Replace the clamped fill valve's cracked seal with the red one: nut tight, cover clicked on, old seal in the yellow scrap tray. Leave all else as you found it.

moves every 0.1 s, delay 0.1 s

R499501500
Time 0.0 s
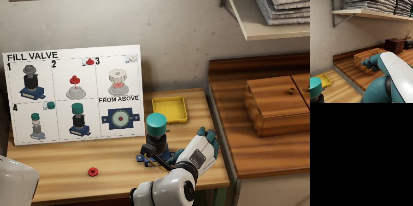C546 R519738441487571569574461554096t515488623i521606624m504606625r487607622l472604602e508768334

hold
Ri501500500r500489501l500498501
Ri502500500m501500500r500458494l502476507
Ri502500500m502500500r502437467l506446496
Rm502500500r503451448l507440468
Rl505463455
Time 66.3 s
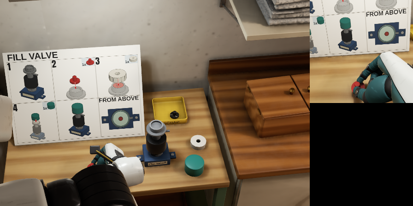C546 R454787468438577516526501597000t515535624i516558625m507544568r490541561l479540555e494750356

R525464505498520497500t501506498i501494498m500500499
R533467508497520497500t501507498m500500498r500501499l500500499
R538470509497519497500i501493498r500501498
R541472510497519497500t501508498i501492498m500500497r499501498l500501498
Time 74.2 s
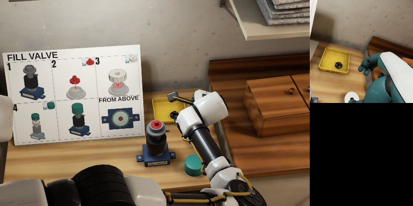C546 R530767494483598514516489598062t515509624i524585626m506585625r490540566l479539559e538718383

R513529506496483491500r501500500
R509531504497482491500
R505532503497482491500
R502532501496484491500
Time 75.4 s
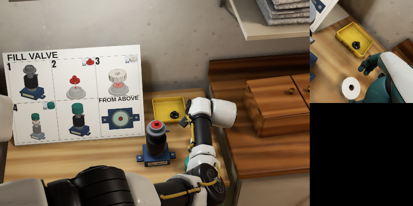C546 R535789496500600500475500597061t515509624i524585626m506585625r490540566l479539559e523723398

R501524499t500504500i500498500m500498500r499500500l500499500
R501520499t500498500m500501500r500500501l500500501
R501513500i500501500r500500501
hold
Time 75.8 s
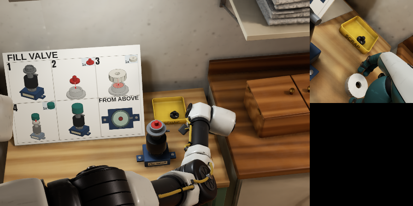C546 R534797496500600500475500597057t515511624i524583626m506584625r490540566l478539560e518724402

hold
Rt500505500i500495500m500495500
hold
Rt500505500m500495500
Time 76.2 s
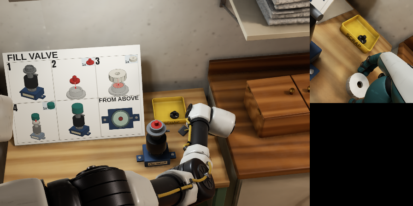C546 R535797496500600500475500597052t515514625i524580626m506580626r490540566l478539560e518724402

Rt500504500i500495500m500495500
R501501499t500504500i500495500m500495500
Rt500504500i500494500m500495500
Rt500501500i500499500m500499500
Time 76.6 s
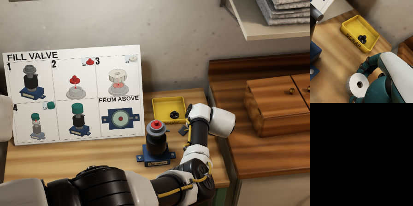C546 R534797496500600500475500597045t515515625i524575626m506575626r490540566l478539560e518724402

Rt501516498i499493499m500493498r500500498l501500498
Rt503531492i498486496m500487495r500500497
Rt504540486i498480494m500481493r500500497l501500497
Ri498480495r500500497
Rt503539486i498478495m500480493r500500497l500500497
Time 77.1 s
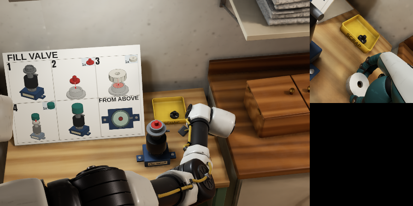C546 R535797496500600500475500597042t516519624i524575625m506575625r490540563l479539557e518724402

Rr500500497
Rr500500497l500500498
Rr500500497l500501498
hold
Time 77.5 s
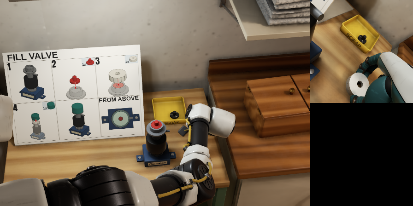C546 R535797496500600500475500597041t515518624i525575625m506575625r490540559l479540554e518724402

R502498500t504539486r500501498l500501498
R502493500
R502485499500496500500
R501477499500489500500r499501499l500501499
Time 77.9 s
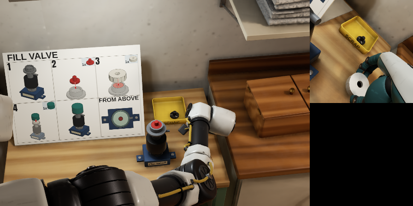C546 R535794496500600500473500596041t515518624i525575625m506575625r491541557l478541552e520724400

R501471499500483500500
R501468500500481501500
R501467499500481501500r500502499
R501468499500481501500
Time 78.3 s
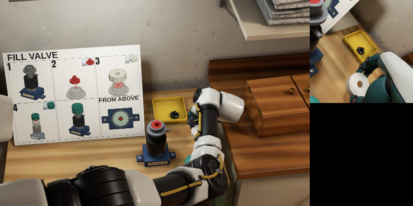C546 R535782496500600500450500587041t515518624i525575625m506575625r490542556l478542551e525718402

R500469498500480500500
R498471498500481500500
R494473497500481500500
R491474495500481501500
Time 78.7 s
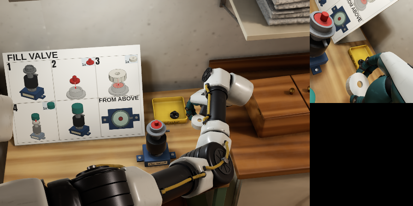C546 R533769496501600501429500570041t515518624i525575625m506575625r490543556l478542551e527712406

R489477494499481501500
R486479493499481500500
R483482492500481500500
R480484490500481500500
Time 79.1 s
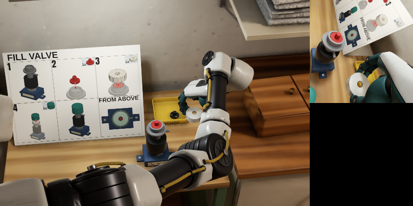C546 R527760493500600501413500549041t515518624i525575625m506575625r490543556l478542551e527709408

R478485489499481500500
R476486489499481501500t505539486
R474488489500481501500
R474489488500481501500
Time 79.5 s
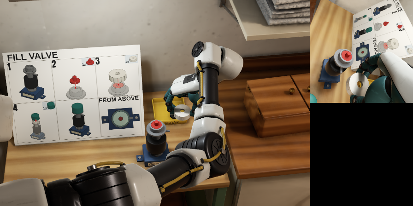C546 R517754489500600501403500523041t516519624i525575625m506574625r490543556l478542551e525710409

R474489487500481500500
R475490488500481500500
R476492489499481500500
R478495490499481500500
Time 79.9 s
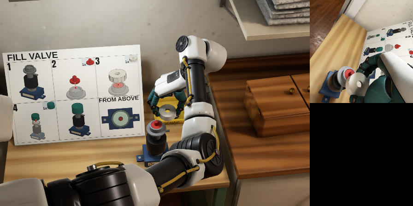C546 R506750485500600501400500496041t516519624i525575625m506574625r490543556l478542551e521712411

R483501492500482500500
R490510495500484501500
R496513497499488501500
hold
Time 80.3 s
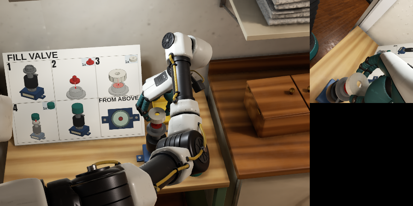C546 R501753483500600500403500474041t516519624i525575625m506574625r490543556l478542551e513713415

R501503499
hold
hold
R502506499
R502512499
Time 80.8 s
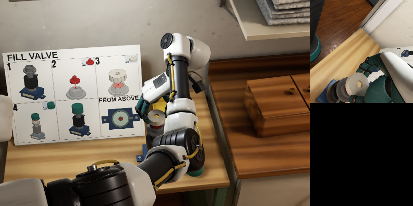C546 R500753483500600500404500473041t516519624i525575625m506574625r490543556l478542551e513713415

R502514499
R501511499
R501507499
R501505499
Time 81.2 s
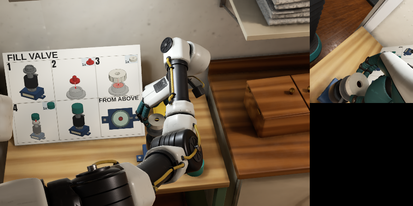C546 R501758483500600500404500473041t516519624i525575625m506574625r490543556l478542551e512714415

R501503499
R501502500
hold
R501501500501500500500
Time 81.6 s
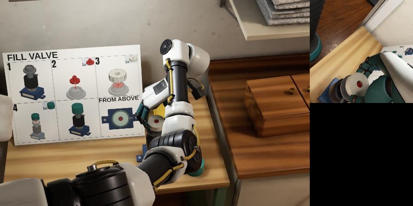C546 R501759483500600500404500473041t516519624i525575625m506574625r490543556l478542551e511714416

R502501500
R503502499
R502503499
R502505499
